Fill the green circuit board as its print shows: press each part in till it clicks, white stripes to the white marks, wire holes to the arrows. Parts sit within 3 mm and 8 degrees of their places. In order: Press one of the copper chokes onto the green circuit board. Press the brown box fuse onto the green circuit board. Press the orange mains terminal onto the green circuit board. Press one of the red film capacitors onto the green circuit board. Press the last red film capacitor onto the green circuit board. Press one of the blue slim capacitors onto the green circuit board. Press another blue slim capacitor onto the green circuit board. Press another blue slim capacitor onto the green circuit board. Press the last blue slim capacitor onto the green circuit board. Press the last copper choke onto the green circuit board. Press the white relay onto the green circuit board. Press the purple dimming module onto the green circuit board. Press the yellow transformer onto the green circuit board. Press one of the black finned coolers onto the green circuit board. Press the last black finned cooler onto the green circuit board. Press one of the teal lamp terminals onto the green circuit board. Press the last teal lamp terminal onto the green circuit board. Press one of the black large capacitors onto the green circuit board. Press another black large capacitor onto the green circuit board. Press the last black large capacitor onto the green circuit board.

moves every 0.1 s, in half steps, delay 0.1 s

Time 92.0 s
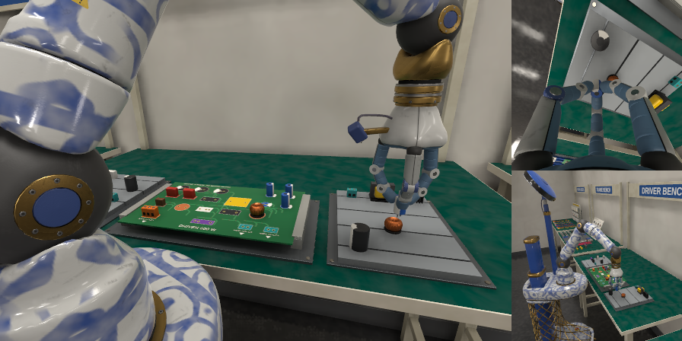C519 R557547350501600500525500597012t500486645i512507645m488507645e486448333

R429500546499410502500
R429500546502408501500
R429500546502408501500
R429500546499410502500
R429500546499410502500
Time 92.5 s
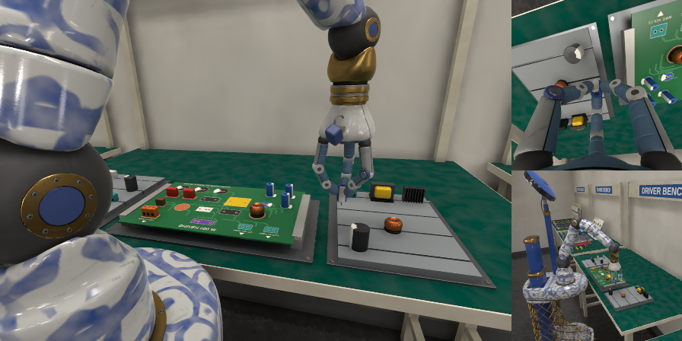C519 R537547363501600500441500581012t500486645i512507645m488507645e477442327

R429498546500408500500
R429498546500408500500
R429502546501410503500
R430508544501410503500e483498509
R433514542499414502500
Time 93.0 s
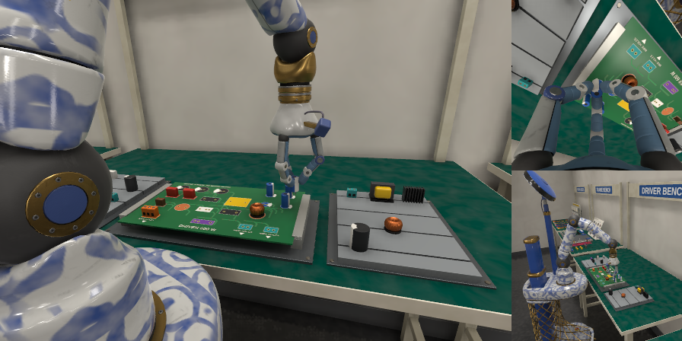C519 R517548376500600499400500505012t500486645i512507645m488507645e472440325

R446522533500432500500
R463530522502454501500
R481526512502474501500
R494520506
R500512500
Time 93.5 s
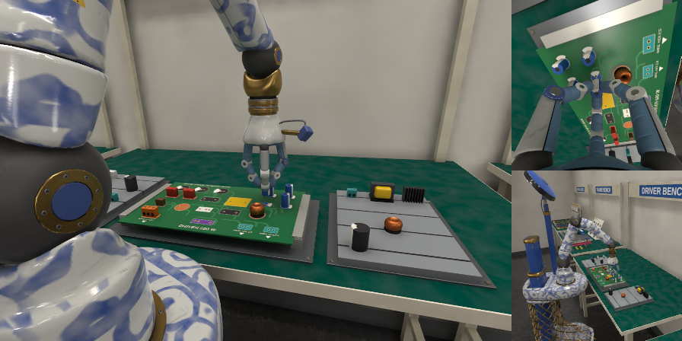C519 R504554384500600499413500451012t500486645i512507645m488507645e470441330

R500506500i479487485m521487485
hold
R500500500
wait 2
R500504500
R500508500
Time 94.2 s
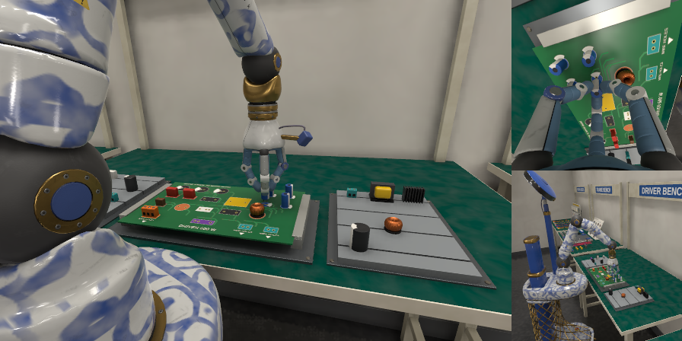C519 R504556384500600500413500451012t500486645i512507645m488507645e471441331

R500508500
R500508500
R500508500
R500506500
hold
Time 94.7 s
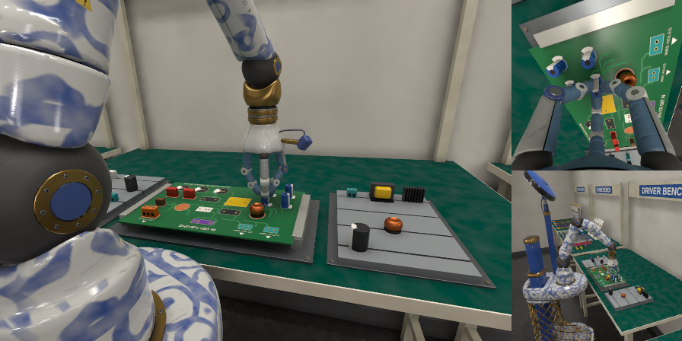C519 R504558384500600500413500451012t500486645i512507645m488507645e471442332

hold
R500504500
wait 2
R500512500t500525484i470482475m530481475
R500518500t500531478i464478465m536478465
R501522498
R501526498t500531478m537478465
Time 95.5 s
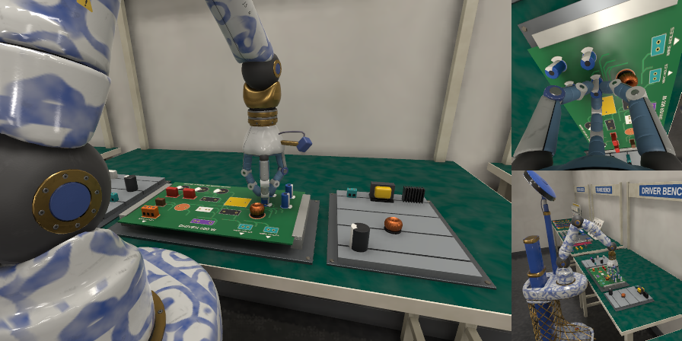C519 R504559384500600500413500451011t500486645i511507644m488507645e472442332

R500524500i464479465m537479464
R500522500
R500522500
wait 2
R500514500
R500508500
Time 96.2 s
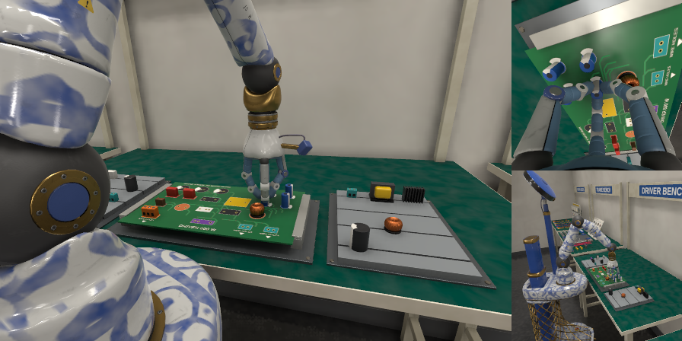C519 R504560384500600500413501451010t500487644i511507644m489507644e472443333

R500502500
R500498500
R500498500
hold
R500498500
hold
Rt500524485i470482476m530482476
R500496500t500509496i489493494m512493494
Rt500499500i500500501m500500501
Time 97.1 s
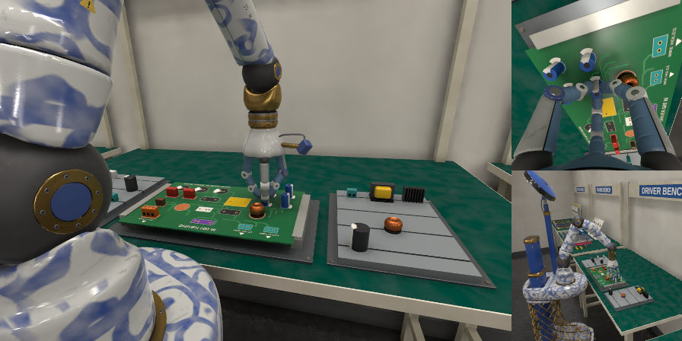C519 R504560384500600500413500451011t500487644i511507645m488507645e472443333

Ri501500500m499500500
Rt500499499i500500499m499500499
hold
Rm501500499
R500496500
R500486500
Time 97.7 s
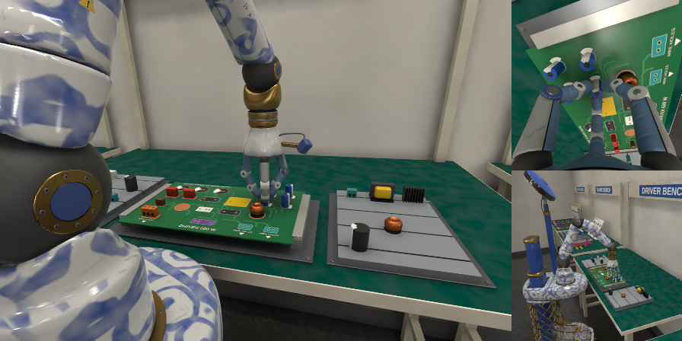C519 R504559384500600500413500451016t500484645i513508646m486508646e472442332

R503474499t500499500i501501499m499501499
R513462494500502500500t500491501i508505500m492504500
R530458488500508500500i510505501m491505501
R562472474499516502500t500492501
R591488464499522502500t500496501m496502501
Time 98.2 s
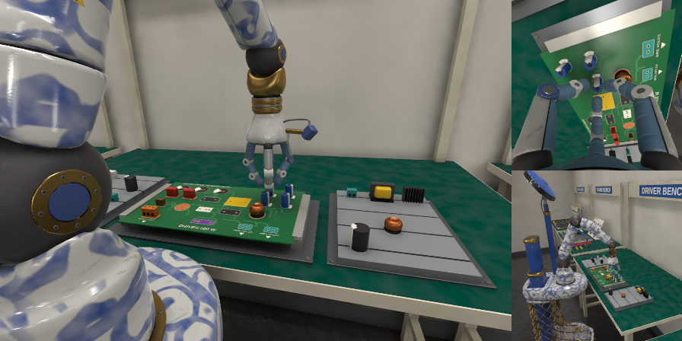C519 R507551383500600500412500453029t500477645i519511645m481512645e471441328

R610496456500528500500
R616500453498530499500
R617500451498530499500m499500500
R619504452501530498500e551526516
R616512453501528498500
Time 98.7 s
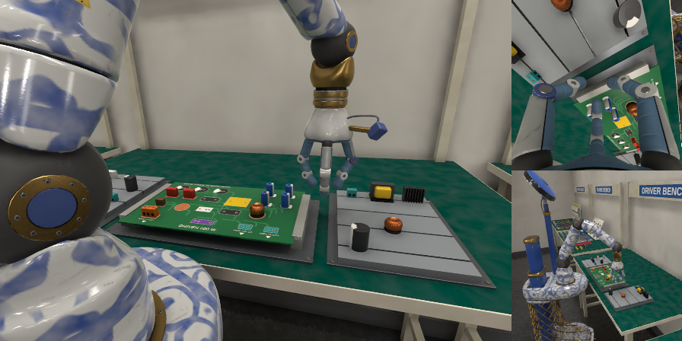C519 R537550371499600499403499478037t500473646i523513646m477513646e482444329

R609520458499526497500
R585528467499522497500
R555534477499514497500
R527530490501506498500
R508520498500502500500
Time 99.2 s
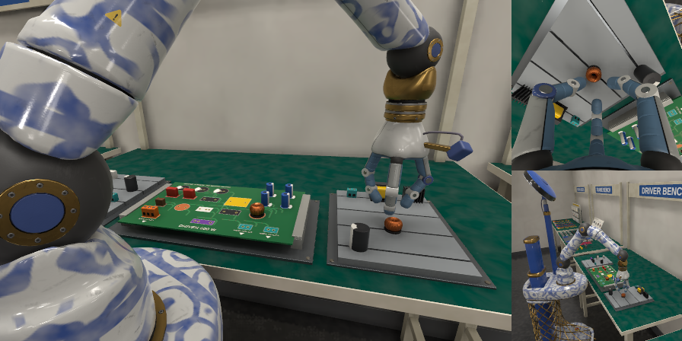C519 R562556360499600499400499499037t500473646i523513646m477513646e497453333

R500510500
R500506500
hold
hold
hold
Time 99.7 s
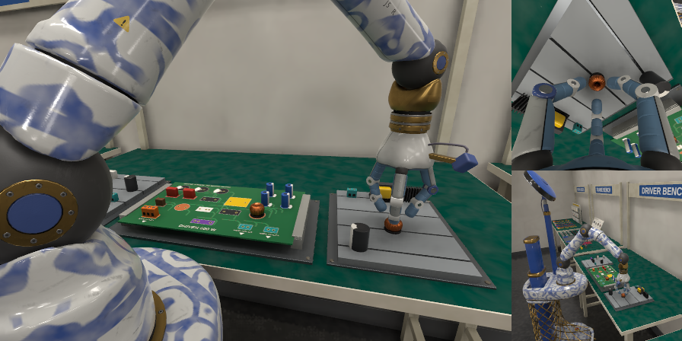C519 R563559360499600499400499500037t500473646i523513646m477513646e499455334

R498510499
R498518499
R500522500
R500520500t500502500i499499500m502499500
R500514500t500504500i497498500m504498500
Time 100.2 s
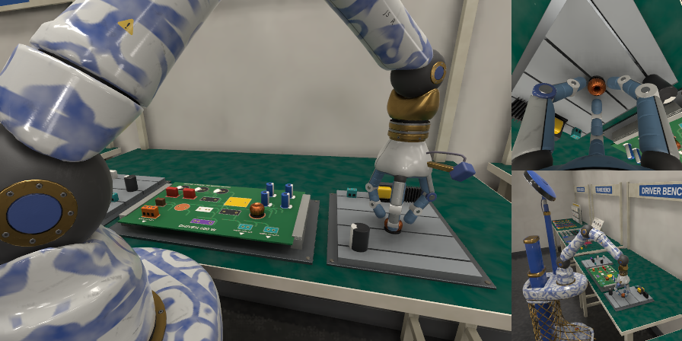C519 R563563360499600499400499500037t500473646i523513646m477513646e500456334

R500508500t500504500
Rt500504500i497498500m504498500
Rt500504500i497498500m504498500
Rt500504500i497498500m504498500
Rt500501500i500501500m500499500
